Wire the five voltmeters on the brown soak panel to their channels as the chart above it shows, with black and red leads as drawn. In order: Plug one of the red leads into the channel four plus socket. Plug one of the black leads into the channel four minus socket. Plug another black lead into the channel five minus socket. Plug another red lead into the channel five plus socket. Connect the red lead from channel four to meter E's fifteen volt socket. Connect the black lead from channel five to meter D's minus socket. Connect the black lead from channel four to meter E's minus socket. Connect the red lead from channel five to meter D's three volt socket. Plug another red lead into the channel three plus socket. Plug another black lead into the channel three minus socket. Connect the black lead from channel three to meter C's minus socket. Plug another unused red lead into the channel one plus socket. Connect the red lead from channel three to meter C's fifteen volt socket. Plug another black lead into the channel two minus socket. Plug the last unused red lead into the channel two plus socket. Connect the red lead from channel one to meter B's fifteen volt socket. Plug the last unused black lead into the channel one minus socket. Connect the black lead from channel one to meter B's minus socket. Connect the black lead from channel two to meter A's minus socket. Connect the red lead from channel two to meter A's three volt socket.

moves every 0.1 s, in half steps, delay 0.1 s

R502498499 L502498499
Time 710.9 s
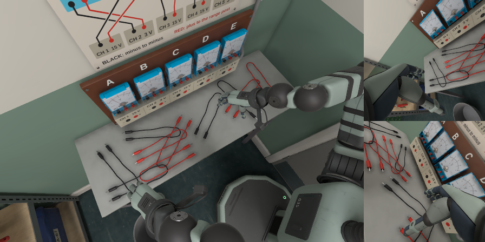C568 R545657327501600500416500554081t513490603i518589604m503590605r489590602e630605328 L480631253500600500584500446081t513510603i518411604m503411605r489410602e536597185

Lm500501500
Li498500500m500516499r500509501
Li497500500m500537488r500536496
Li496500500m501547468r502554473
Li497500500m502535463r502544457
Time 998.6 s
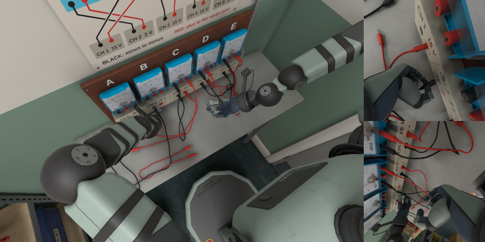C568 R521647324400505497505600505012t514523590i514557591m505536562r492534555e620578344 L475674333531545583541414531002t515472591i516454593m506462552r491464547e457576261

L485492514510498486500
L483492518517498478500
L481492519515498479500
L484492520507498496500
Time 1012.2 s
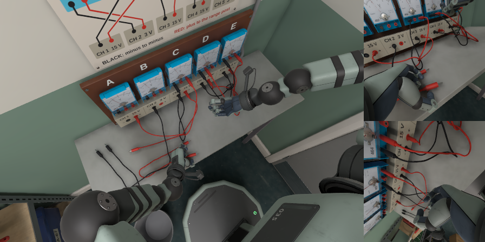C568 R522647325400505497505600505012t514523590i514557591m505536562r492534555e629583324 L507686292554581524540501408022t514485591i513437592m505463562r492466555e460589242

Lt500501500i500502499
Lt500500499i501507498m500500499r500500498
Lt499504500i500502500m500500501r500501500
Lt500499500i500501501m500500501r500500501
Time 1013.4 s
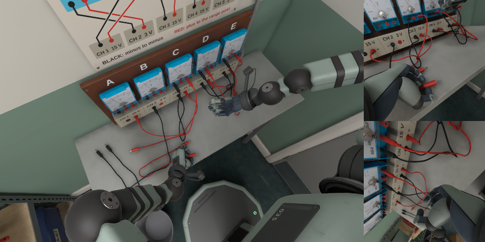C568 R522647325400505497505600505012t514523590i514557591m505536562r492534555e629583324 L508689292554581524540501408011t514477591i514444592m505463562r492466556e461592243

L500506496
Lt500501500
hold
Lr500501500
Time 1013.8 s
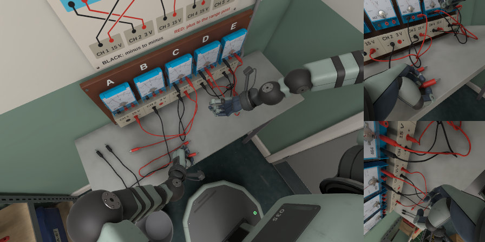C568 R522647325400505497505600505012t514523590i514557591m505536562r492534555e629583324 L508689292553581525540501408011t515477590i514444592m505463562r492466556e461592243

L501504494t499501500
L502504496t499499500i500502500
R501498497 Lt500495500i501505500
Lr500499500
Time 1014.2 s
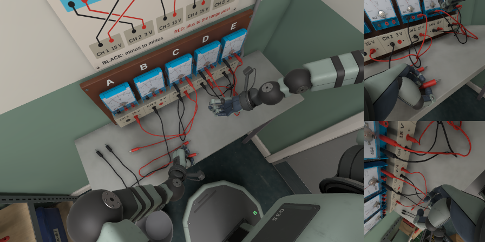C568 R522647325400505497505600505012t514523590i514557591m505536562r492534555e629583324 L508689292553581525540501408011t515478590i514444591m505463562r492467556e461592243

Li501505500
Li500505500
Li500505500
Lt499503500i500501500
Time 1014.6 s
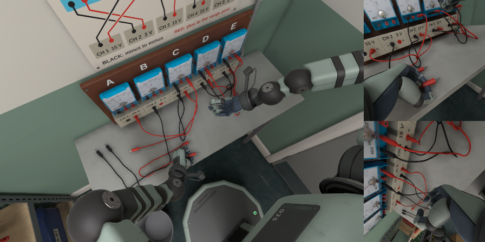C568 R522647325400505497505600505012t514523590i514557591m505536562r492534555e629583324 L508689292553581525540501408004t515473590i515450592m505463562r492466555e461592243

Lt500499499i501503498
Lt500496498i501505497m500500498r500500498
Lt500493498i501507497m500500497
Lr500500498
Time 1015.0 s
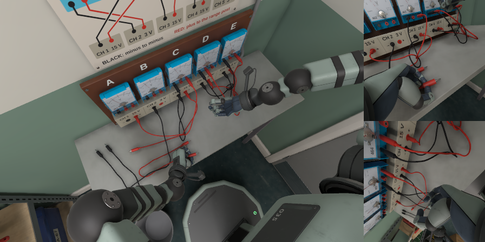C568 R522647325400505497505600505012t514523590i514557591m505536562r492534555e629583324 L508689292553581525540502408003t515473590i516452591m505463562r492466555e461592243

L503504493m500500497r500500498
Lr500500498
Li501506497m500500497r500500498
Lt500494498r500500498
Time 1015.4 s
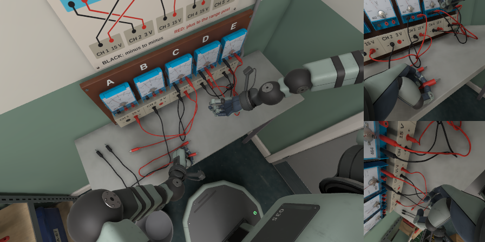C568 R522647325400505497505600505012t514523590i514557591m505536562r492534555e629583324 L509689292553581525540501408002t515472590i516453591m505463558r491466552e461592243

L500500496t501492497i502508496m500500497r500500498
L492480495t502487494i503513493r500500498
L483454499500496496500t502483491i503516490r500499498
L468426509496486486500t502487494i502512493m500499498r500499498
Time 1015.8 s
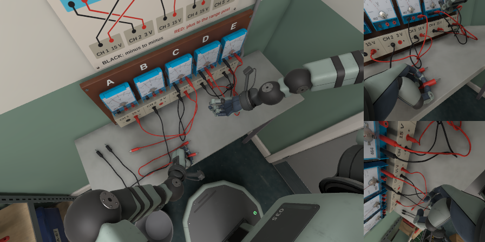C568 R522647325400505497505600505012t514523590i514557591m505536562r492534555e629583324 L508687292554581524540501408001t515472590i516454591m505463555r491466550e461591243

L460416518492476472500t501492496i502508496r500499498
L460428523489468464500r500499498
L466448524487464461500
L471464525486462459500t501491496i500509495
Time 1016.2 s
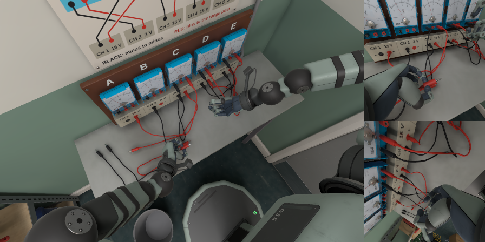C568 R522647325400505497505600505012t514523590i514557591m505536562r492534555e629583324 L500671296564571530555485418002t515473590i518454592m505462553r491464547e457577236

L474472526486462459500i499508495
L477480524487462461500
L478484526487462461500
L481490526488462458500
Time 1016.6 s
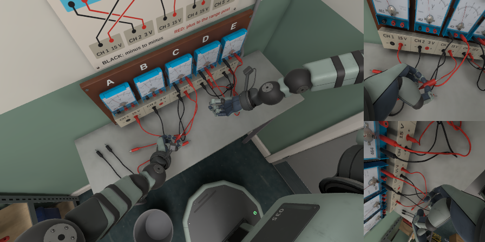C568 R522647325400505497505600505012t514523590i514557591m505536562r492534555e629583324 L495666302572554543567460438002t515472590i516454592m505462553r491464547e455573232

L483492525488462458500
L483494525486462459500
L484498527487462461500
L485500528487462461500
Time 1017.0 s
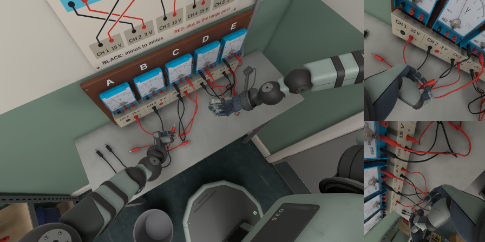C568 R522647325400505497505600505012t514523590i514557591m505536562r492534555e629583324 L491664309572537558565434461002t515472590i516454592m505462553r491464547e453575231

L488502529486462459500t502490495i502509495
L487504532486462459500i501508495
L488508534486462459500i501508495
L489512535487462461500t501489494i502510494
